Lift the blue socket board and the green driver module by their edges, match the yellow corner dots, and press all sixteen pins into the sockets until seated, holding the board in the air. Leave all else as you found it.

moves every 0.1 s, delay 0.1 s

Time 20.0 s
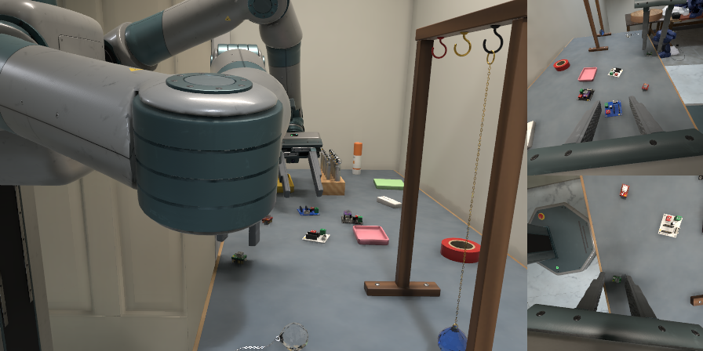C514 R491570404500600500595500469044e490517322 L523567466511557419401500487061e499463470

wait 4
R499498501 L499499501
R498498501 L499498501
hold
hold
hold
L499500501
R500501500 L500501500
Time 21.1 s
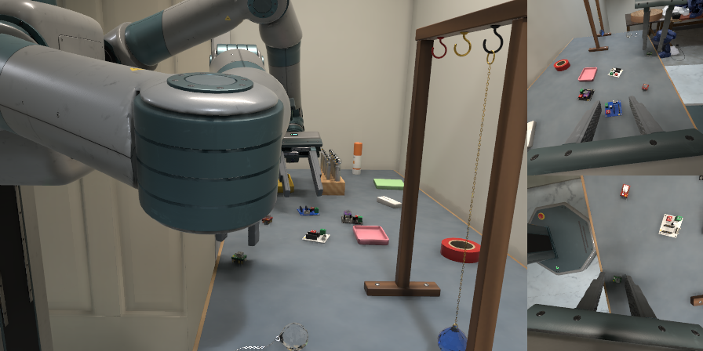C514 R491570405500600500595500469044e490517322 L523567466511557419401500487061e499463470

R500503499500501500500 L501503498499501500500
R501504498 L502504497
R501504498501502500500 L503504497498501500500
R501504498 L503504497e503510499
R500504498500502499500 L503503497498500500500e503510498
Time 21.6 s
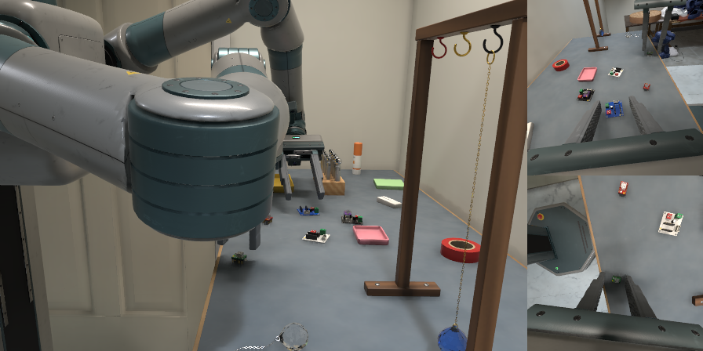C514 R491571404500600500595500467044e489517321 L524569465510556418401500488061e499464470

R500505499 L503504497e503510498
R500505499500501500497 L502504497e503509499
R500505500500501500500 L501504498499500500500e503508500
R500504500 L500504499499500500497
R500504501 L500504500
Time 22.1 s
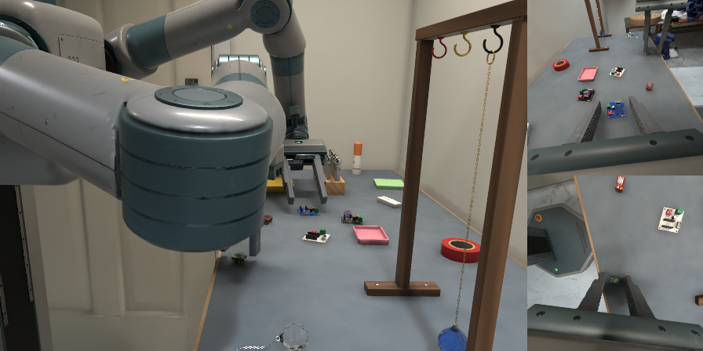C514 R492573403500600500594500466041e488519320 L525571464510555417401500488061e500467469

R499504501500500500495 L499505501
R499504501 L499505501
R499505501500500500496 L499505501
R499505500 L499504501
R499504500 L499504501
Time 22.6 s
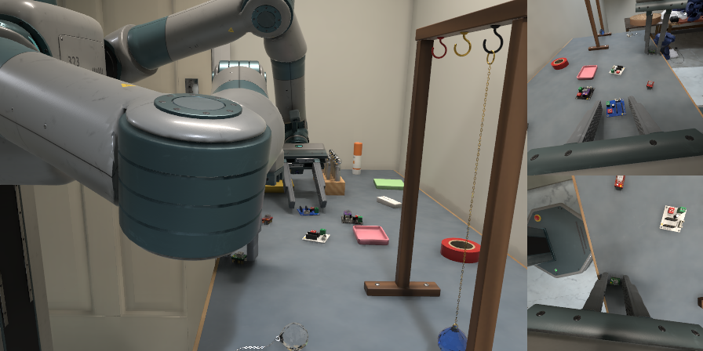C514 R492576403500600500594500465032e487520320 L525573464509554417401499488058e501470470

R499503501 L499502501500500499497
R499503501
R499503501
R499503501 L499499500500500500500
R499499501 L499499501
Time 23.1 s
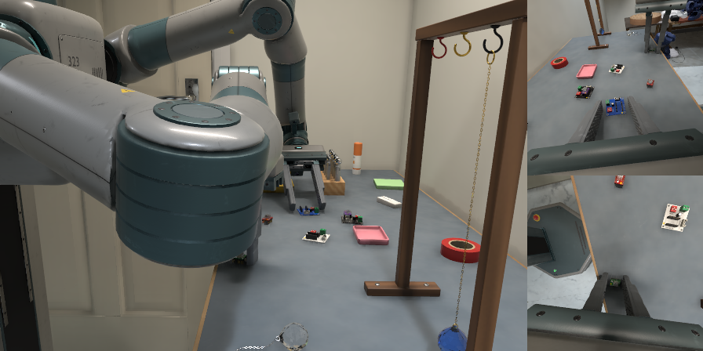C514 R492577403500600500594500465032e487522319 L525574464510554417401500488055e502470470

hold
hold
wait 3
R499496500 L499500500500500500497
R499494500500500500494 L499502500500500500493
R499492500
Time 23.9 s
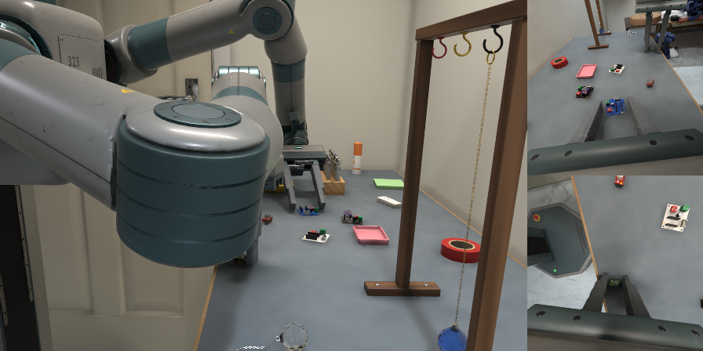C514 R492577403500600500594500465032e487522319 L525574464510554417401500488052e502470470

R499493501500500500497 L499502501500500500496
hold
R499497501500500500494 L499500501500500499494
hold
R499499501500500500490 L499499501500500500490
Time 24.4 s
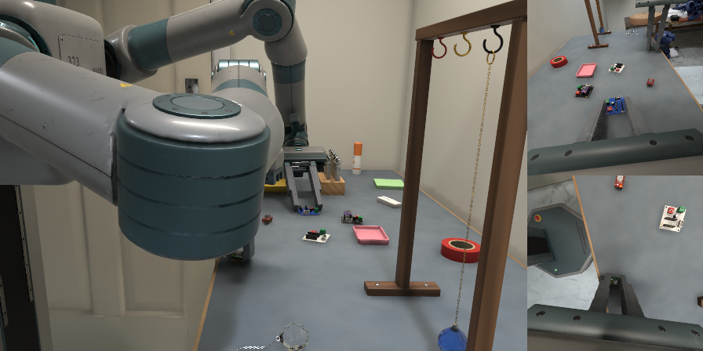C514 R492575403500600501594500465020e487520319 L525575464510555417401500488041e502471470

R499499501500500500490 L499499501500500500490
R499499501500500500490 L499499501500500500490
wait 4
R500489502500502500500 L500494502499499500500
R502477504499506500500 L500487503499498500500
R508462511499510500500e515468511 L500478505500496500500
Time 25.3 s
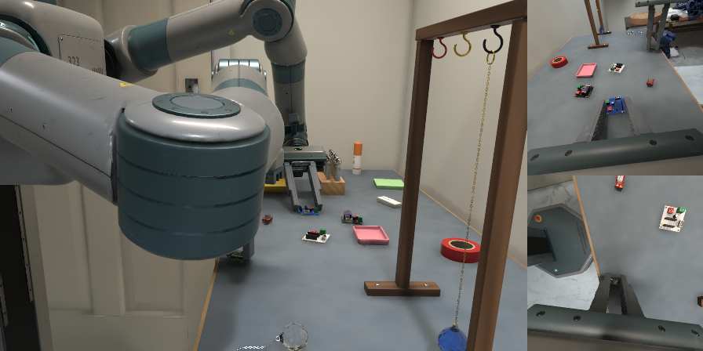C514 R492574403500600501594500465020e487520319 L525574464510554417401500488041e502471470

R515454520499513500500e521455519 L501471507500495500500
R522452529500515500500e524456527 L503467509500494500500
R527456536500515500500e526455535 L506467510499493500500
R532462542500514500500e524456539 L511469512499492500500
R535467545500513499500 L516472513499491500500
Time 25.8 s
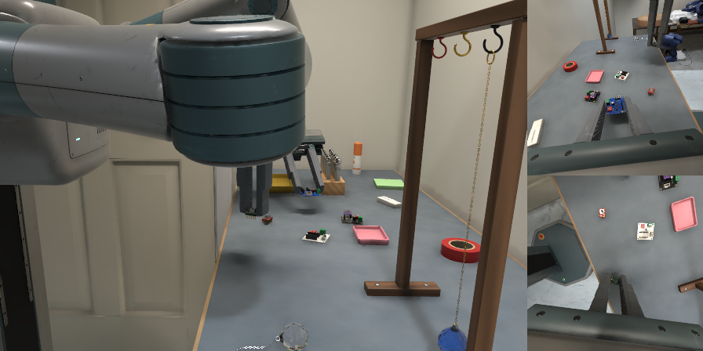C514 R498557411500600500586500449020e496504328 L526563467516554418402500481041e498462470

R536473548500513499500 L522477514500491500500
R536477549500513499500 L527483514500492500500
R537481550500513499500 L531489514500493500500
R537484550500512499500 L532494514500493499500
R537486551500512499500 L530496512500494499500
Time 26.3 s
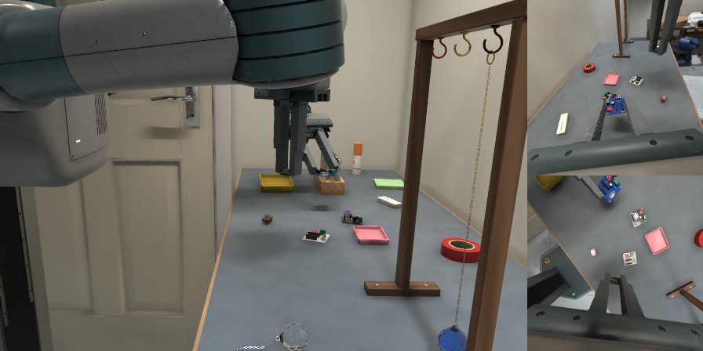C514 R514546431499600500574500433020e505492348 L536555472525554420405499469041e496456472

R537488552500512499500 L526498509500495499500
R536490553500513498500 L519499507
R536493554500513498500 L514500505500498500500
R535495555501515498500
R532497555501516499500 L503499501500499500500
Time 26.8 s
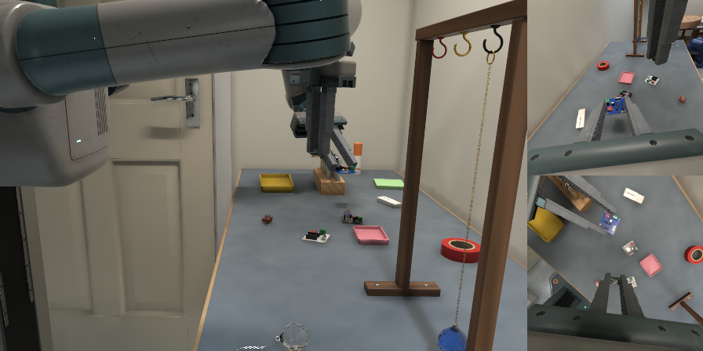C514 R529541453499600499561500421020e510488372 L547554476531554422407500464041e498457475

R526499550501516499500
R518500542500515498500
R510501530500513498500
R504502519500510499500
R501501509
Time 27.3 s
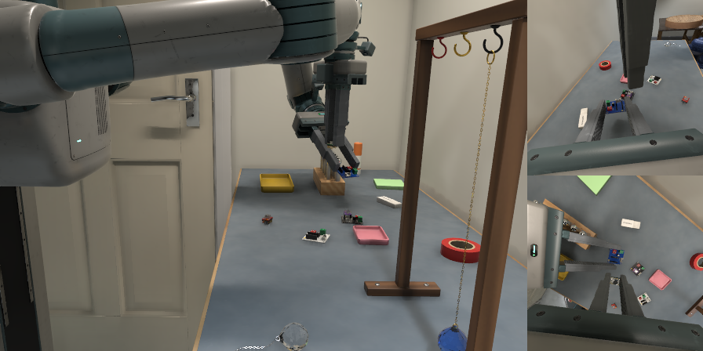C514 R540541473499600499542499409020e510486395 L548554476531554422407500463041e498457475

hold
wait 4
L499499499
R498500498
L499499498
hold
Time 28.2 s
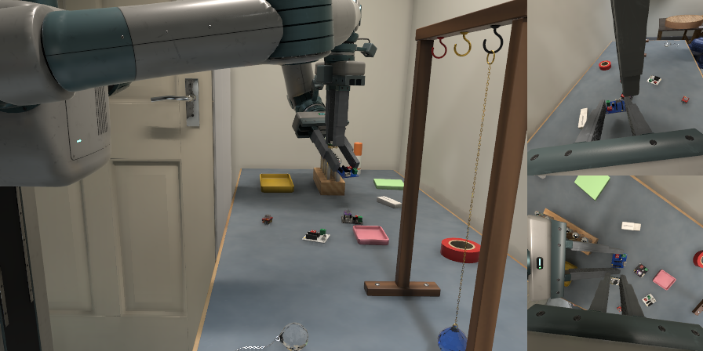C514 R540541475499600499538499407020e510486397 L548554476531554422407500463041e498458475

hold
hold
hold
L491499499e501498501
L481499498e499496499
L469501497e498496496
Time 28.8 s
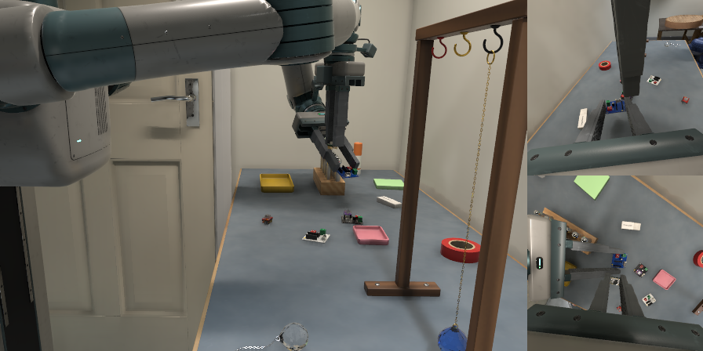C514 R540541475499600499538499407020e510486397 L547554476531554422407500463041e498457475

L460506496e498499493
L458514495e502507495
L461522495e506514497
L470528496e510521501
L480531498
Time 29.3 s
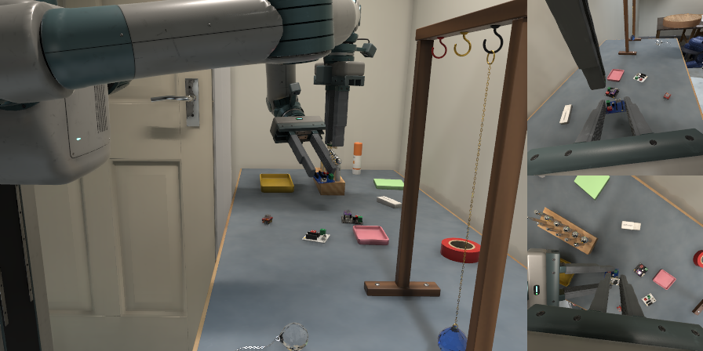C514 R540541475499600499538499407020e510486397 L533558474532554422407500462041e498457473

L489529499
L494525500
L497518500501500500500
R499498499 L498513500
L499510499
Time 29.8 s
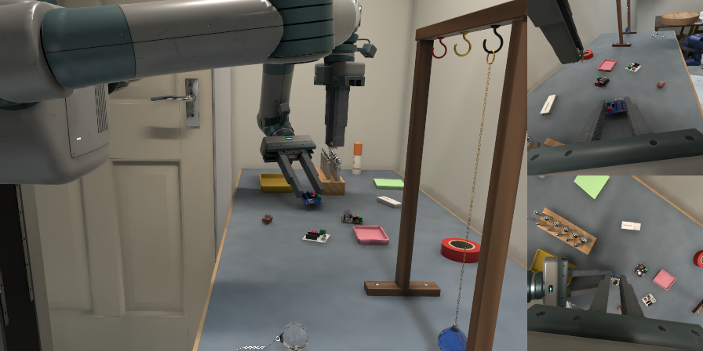C514 R540542475499600499538499407020e510486397 L528570474531554422407500463041e502466474

L499508499
L499507499
L499505500500500500513
hold
hold
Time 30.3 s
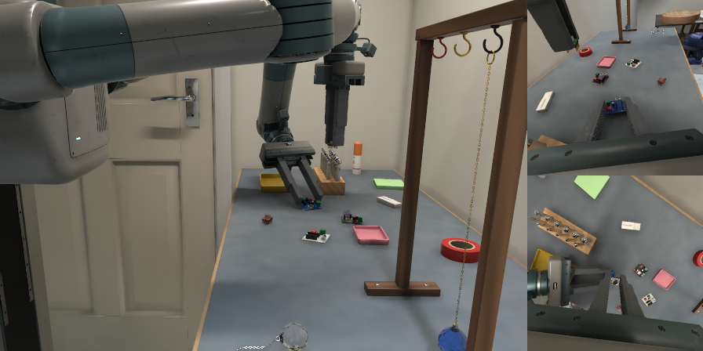C514 R540541475500600499538499407020e510486397 L527573474531554422407500463041e503469475

L499500499
hold
hold
hold
hold
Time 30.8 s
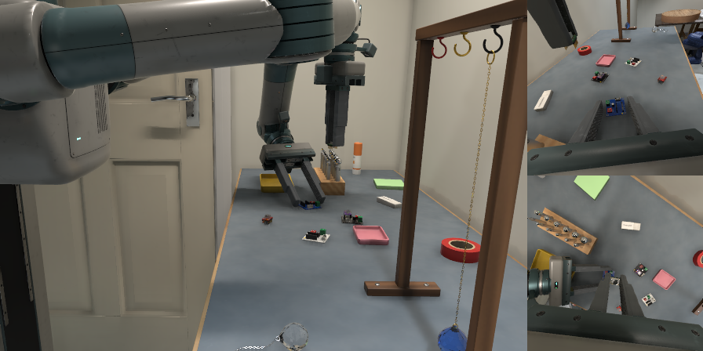C514 R540541475499600499538499407020e510486397 L527574474531555422407500463054e503470474

hold
L499500500
hold
L499501500
L499501500
L499501499
L499501499
L499502499
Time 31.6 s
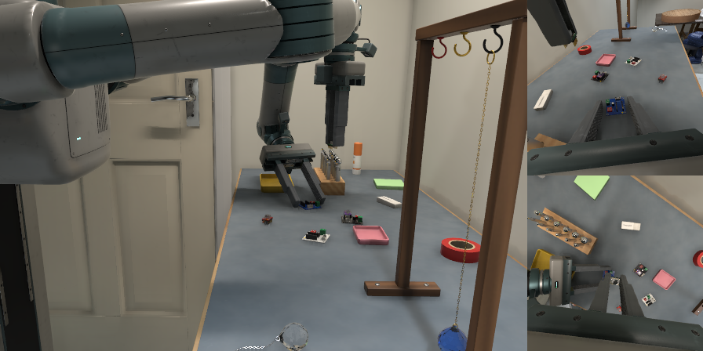C514 R540541475499600499538499407020e510486397 L527575474531554422407500463054e503471475

L499499500500500500495
hold
hold
L499499499
hold
hold
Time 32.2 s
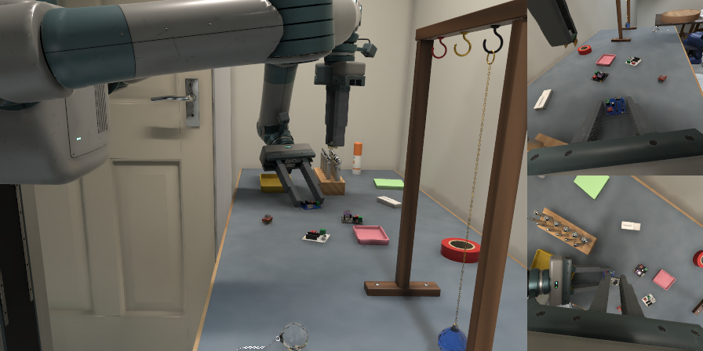C514 R540541475499600499538499407020e510486397 L527575474531554422407500463049e503471475

L499499499500500500495
hold
hold
hold
L499499500500501500494
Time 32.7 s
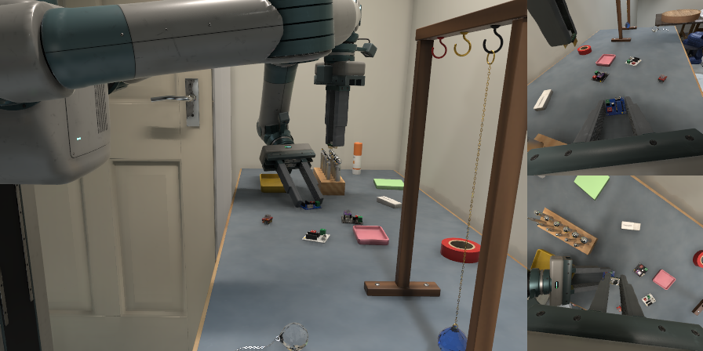C514 R540541475499600499538499407020e510486397 L527575474531554422407500463044e503471475

hold
L499499500500500500490
L499499500500500499490
L499499499500500499490
hold
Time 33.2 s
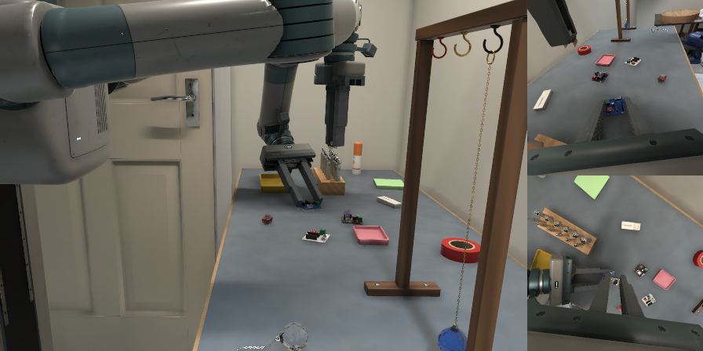C514 R540541475499600499538499407020e510486397 L527575474531554422407500463041e503471475

hold
L500490500
L501479501
L505464502
L511454502
L522454502500499501500e486467497
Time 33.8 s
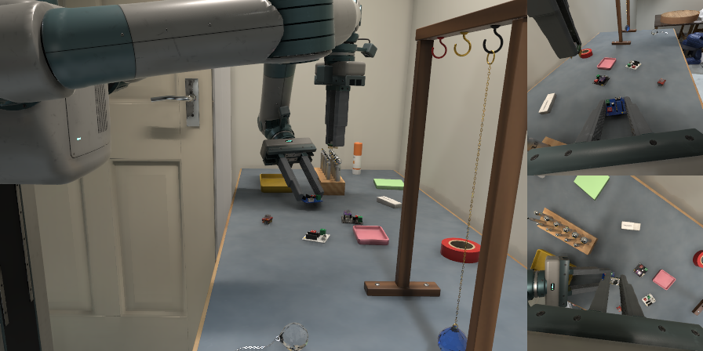C514 R540541475499600499538499407020e510486397 L528569474531554422407500463041e502467474

L533461502e489474500
L539473502e495486504
L540484503e500496506
L533491502e503502506
L524495502e504504506
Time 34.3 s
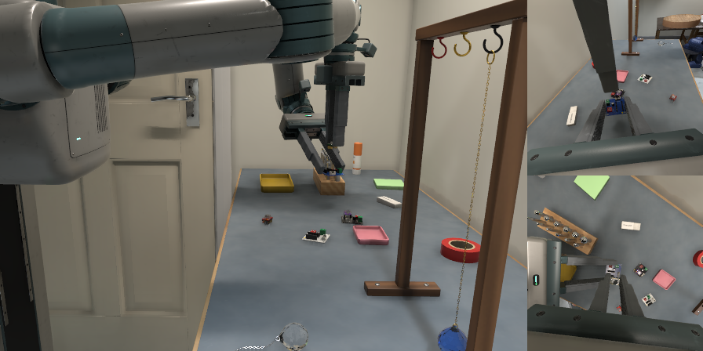C514 R540541475499600499538499407020e510486397 L541555476530555422407499463041e497457473

L513498501
hold
L501499500
hold
hold
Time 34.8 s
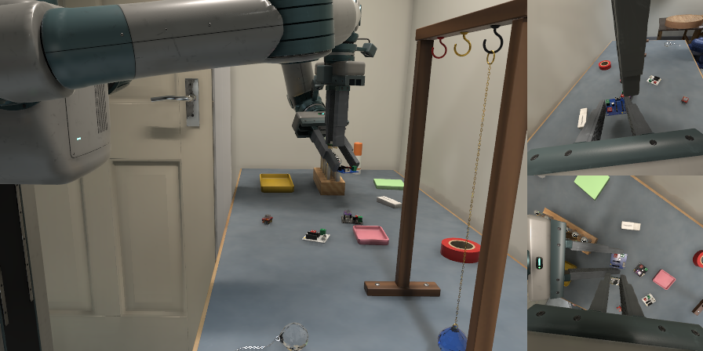C514 R540541475499600499538499407020e510486397 L548554476531554422407499463041e498457475

R504499501
R508500503
R512503505500501500500
R514506506
R512510505
R508514504
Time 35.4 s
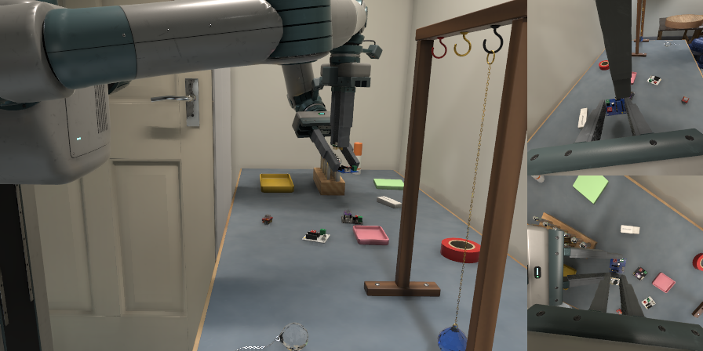C514 R544542476499600499537500407020e509486400 L548554476531554422407500463041e498457475

R504516502
R501516501501500500500
R499514500
R499511499
hold
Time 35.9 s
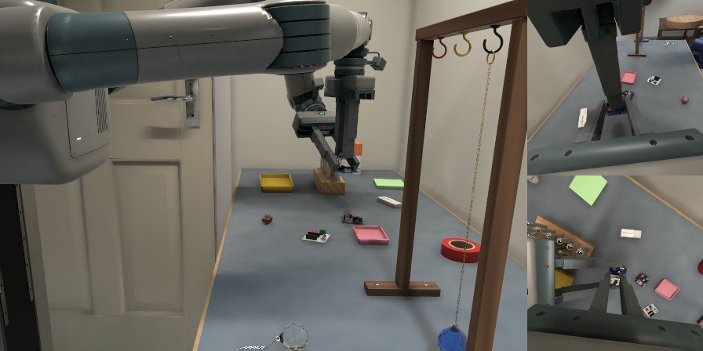C514 R546549477499600500537500407020e510490402 L548554476531554422407500463041e498457475

R499502499
hold
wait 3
R499500499
R499501499
R499503499
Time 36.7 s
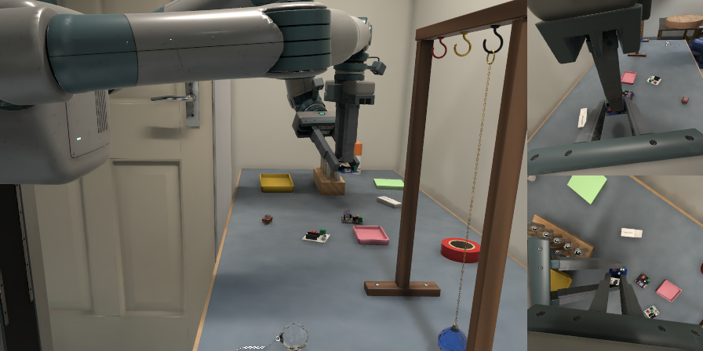C514 R546551477499600500537500407020e510491401 L548554476531554422407500463041e498457475

R499504499
R499505499
R499506499
R499507499
R499508499
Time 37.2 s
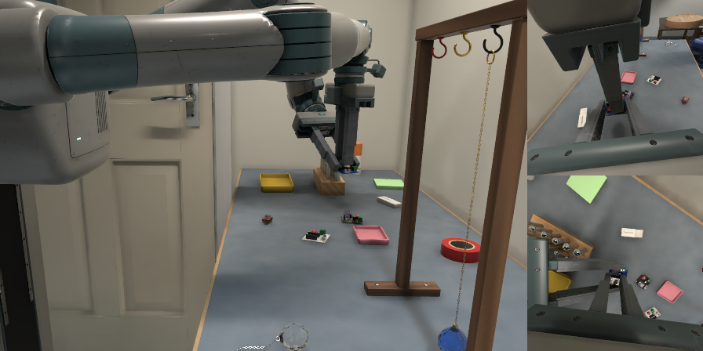C514 R546552477499600500537500407020e510492401 L548555476531555422407500463041e498457475

R499508499
R499509499
R499509499
hold
R498508499
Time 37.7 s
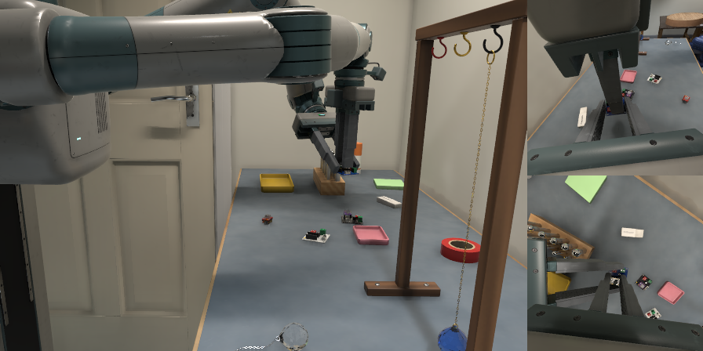C514 R546554477499600500537500407020e510493401 L548555476531555423407500462041e498458474

hold
hold
hold
R499506499502500501500
R499505499504500501500
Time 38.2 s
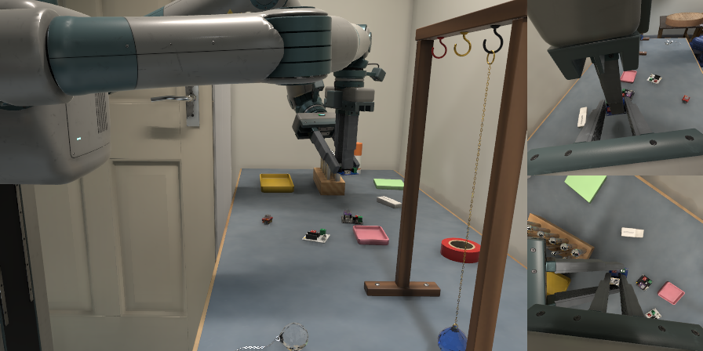C514 R546554477499600500537500407020e510493401 L548555476531555423407500463041e498458474

R499505499502500500500
R498505499498500498500
R498505499494500497500
R498505500493500497500
R498505500497500499500
